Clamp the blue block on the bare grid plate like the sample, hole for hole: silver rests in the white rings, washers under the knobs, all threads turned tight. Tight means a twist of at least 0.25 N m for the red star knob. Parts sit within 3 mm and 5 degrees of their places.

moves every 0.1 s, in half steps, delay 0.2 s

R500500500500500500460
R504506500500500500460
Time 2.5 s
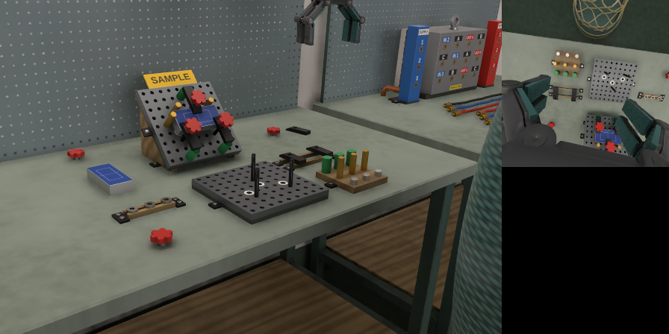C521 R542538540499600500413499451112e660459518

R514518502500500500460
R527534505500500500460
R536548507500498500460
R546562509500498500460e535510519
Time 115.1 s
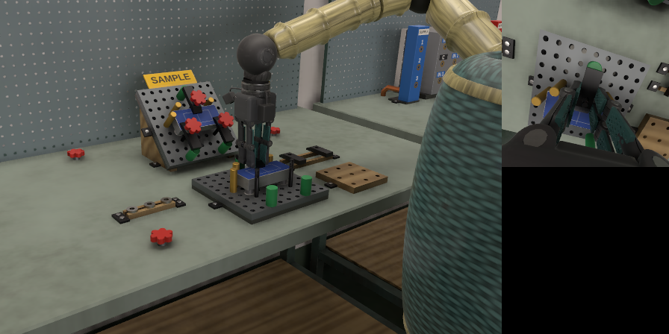C521 R504601528500600498578501563026e606509584

R500502500499500498511
hold
hold
hold
R502492499
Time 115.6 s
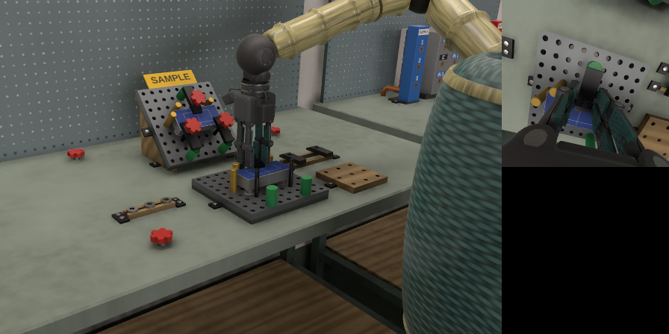C521 R504602528501600498578501563034e605509584

R500478500e507496501
R500458500e511490499
R499440498e514478493
R509446514e526480499
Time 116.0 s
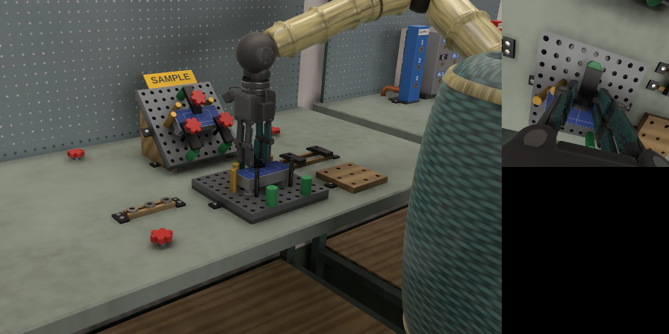C521 R504600528501600498578501563037e606509584

R522470543e546496514
R535494570e560512525
R541512582e565522531
R543520583e567526530
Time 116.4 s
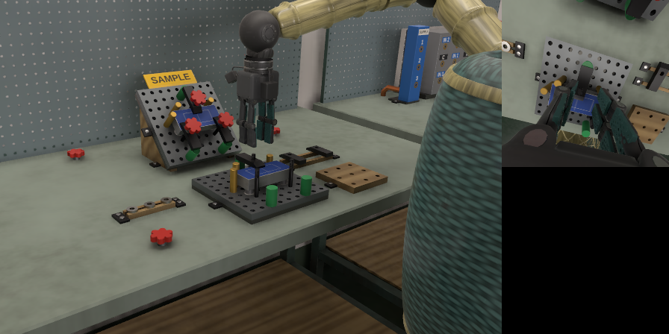C521 R506589532501600498578501563037e612506585

R543522583e566526527
R544524585e565528525
R543524583e564528523
R543528582e558528519
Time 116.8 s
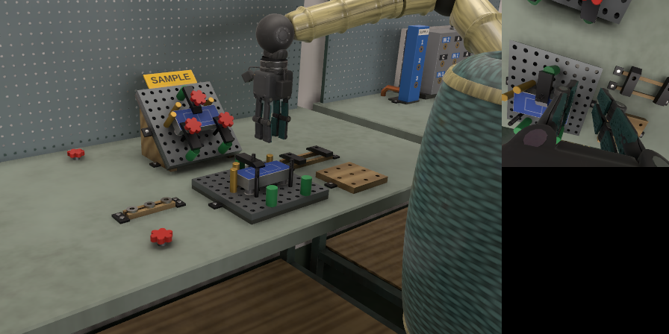C521 R515593551501600498578501563037e627512591

R539532574e550528517
R531534563e540526514
R521534545e527524511
R513528527
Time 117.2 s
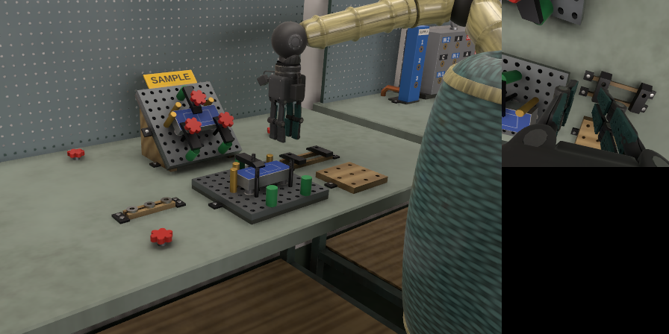C521 R524599569501600498578501563037e640518596

R509522514
R503514505
R500508500
R499504498500498500500
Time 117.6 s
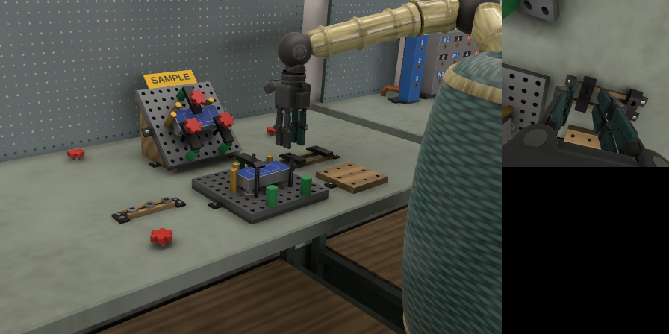C521 R528605576501600498578501563037e644522597

hold
hold
hold
hold
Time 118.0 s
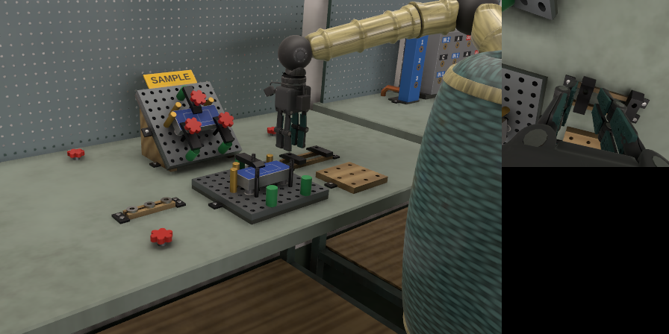C521 R528607576501600498577501563037e644523598

hold
R500510500
R498520501
R498526501
R500526500
R501522497
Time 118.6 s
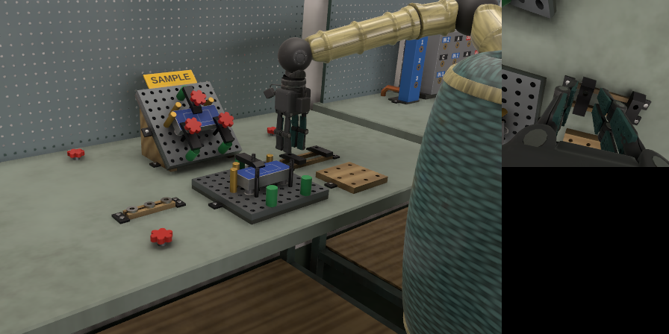C521 R528608576501600498577501563037e643523598

R499514498
R500508500
R500506500
hold
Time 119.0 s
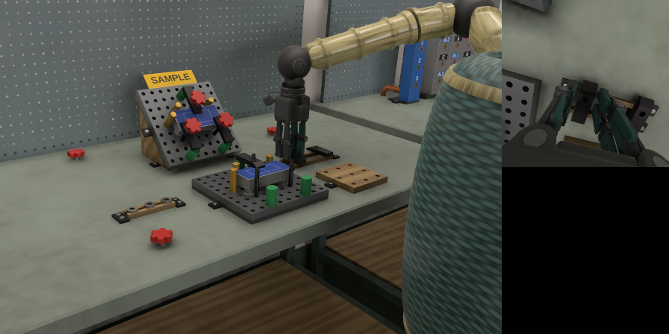C521 R528614576501600498577501563037e642525598

hold
R499498498500502500463
hold
hold
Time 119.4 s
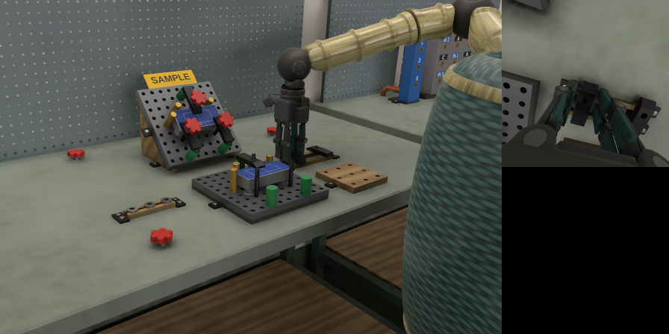C521 R528615576501600498577501563037e642525598

R500500500
hold
hold
hold
